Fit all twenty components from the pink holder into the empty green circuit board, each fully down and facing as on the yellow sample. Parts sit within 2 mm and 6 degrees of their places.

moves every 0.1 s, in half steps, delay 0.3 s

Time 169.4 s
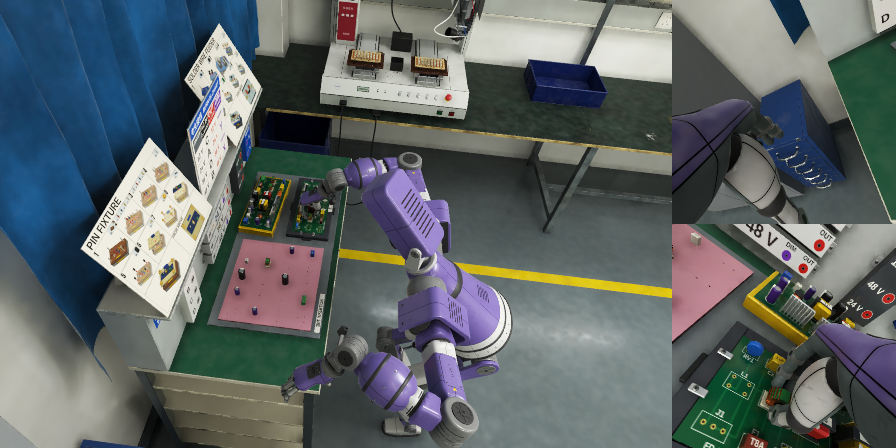C547 R496857591503600499401504515021t514528624i524563625m506564625r490542557e590804609 L500821394500600500598500519096t515512623i521394624m504394625r487393622e587787359

R500492500r500499504
R500482500
R500472500r500500501
R500470500
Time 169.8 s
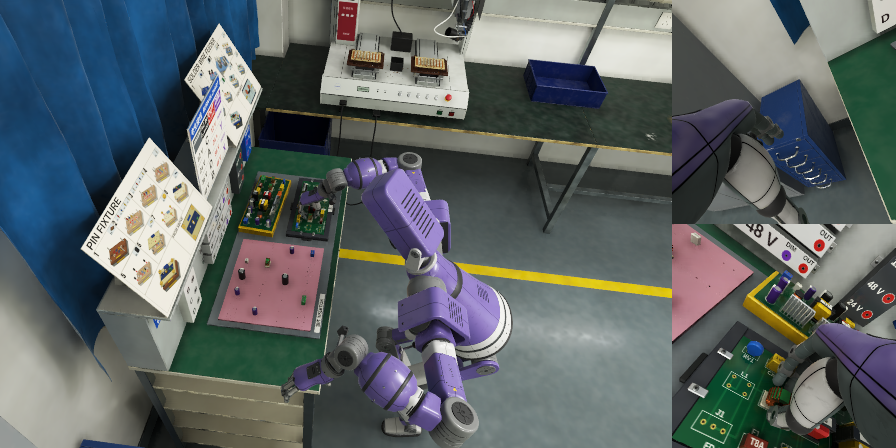C547 R496857591504600499401504515023t515528624i524566625m506566625r490540564e590804609 L500821394500600500598500519096t515512623i521394624m504394625r487393622e587787359

R500480500
hold
hold
hold
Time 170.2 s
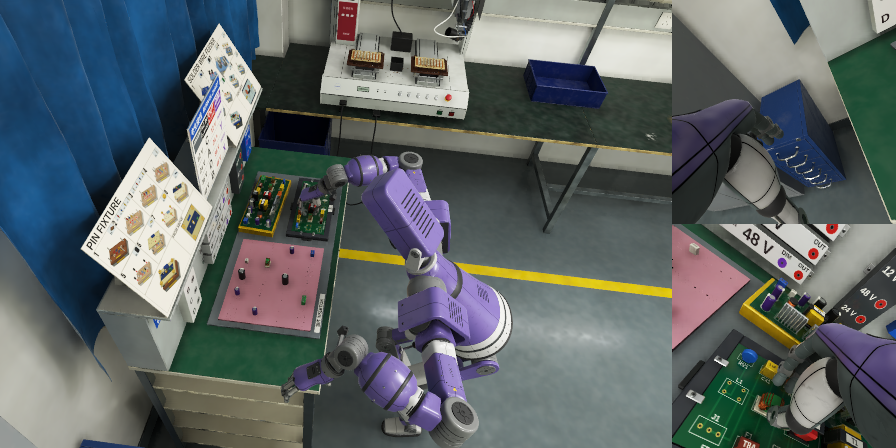C547 R496851591503600499401503515023t515528624i524566626m506566625r490540566e590804609 L500821394500600500598500519096t515512623i521394624m504394625r487393622e587787359

R499490487t500495500i500505500m500505500
R500480470
R499480445
R500490422t500499500
R498496402e457498497 Le500500500
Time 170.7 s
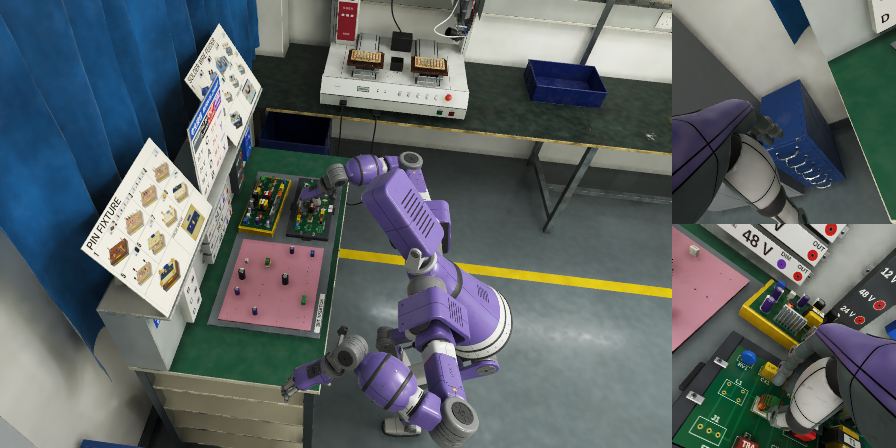C547 R496850590503600499401503515025t515527624i524567626m506567625r490540566e590804609 L500821394500600500598500519096t515512623i521394624m504394625r487393622e587787359

R498500394498498501500e449496494
R497498392499498503500
R500502393
R499502391501498502500
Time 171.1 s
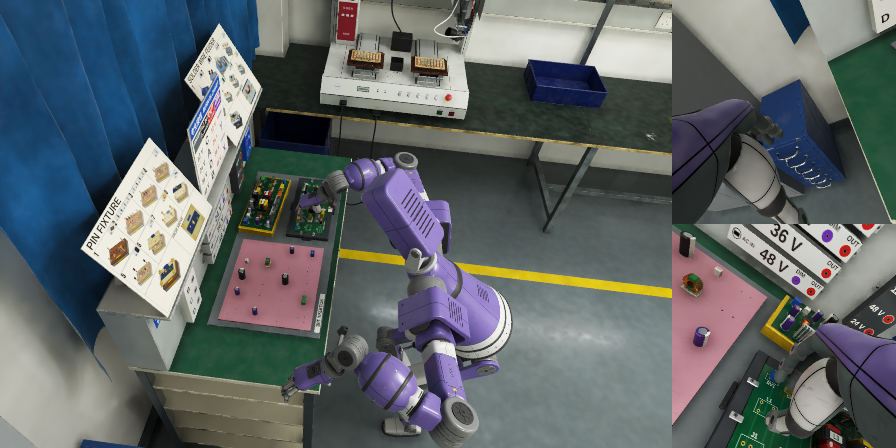C547 R496848574503600499401504515033t515523624i524571626m506571625r490540566e584804609 L500821394500600500598500519096t515512623i521394624m504394625r487393622e587787359

R498502389
R499502391500498500500e407500460
R500500393500498500500e407496453
R499500391501498502500e403498442
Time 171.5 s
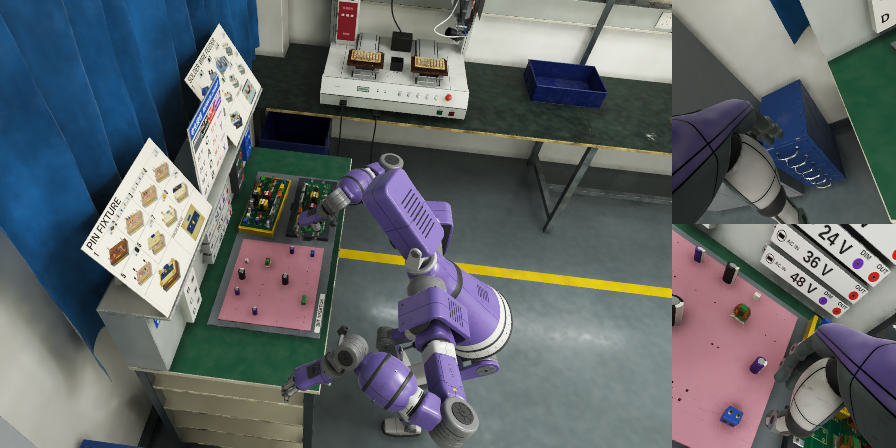C547 R495847551502600499401502514033t515523624i524571626m506571625r490540566e569804606 L500821394500600500598500519096t515512623i521394624m504394625r487393622e587787359

R498502389e403502433
R499502391501498502500e408502421
R500502393e416502416
R499508404e432504423
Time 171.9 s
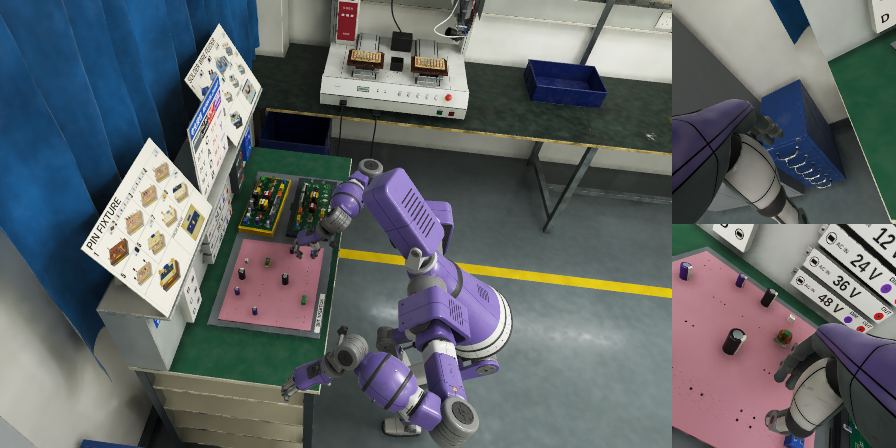C547 R495848528501600500401501513033t515523624i524571626m506571625r490540566e548804595 L500821394500600500598500519096t515512623i521394624m504394625r487393622e587787359

R499516416e445508426
R499524445
R500528470498498501500
R500520488
